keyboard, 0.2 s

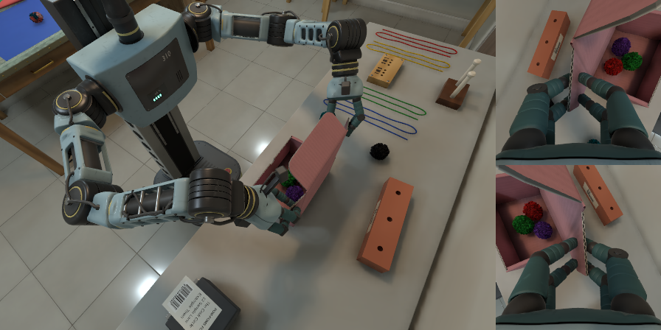R 50 519 181, 61 78 12, 46 -23 -86, 0, tips 19 -7 131, 19 7 131, -19 7 131, -19 -8 130. L 213 519 404, 6 78 -62, -96 22 18, 0, tips 19 6 130, 19 -9 130, -19 -9 131, -19 6 130. Base. Camera 688, -6 86 51, 100 7 0

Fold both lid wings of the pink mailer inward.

R> a2 w6 i3 e7 j1 L> a7 w1 q7 j4
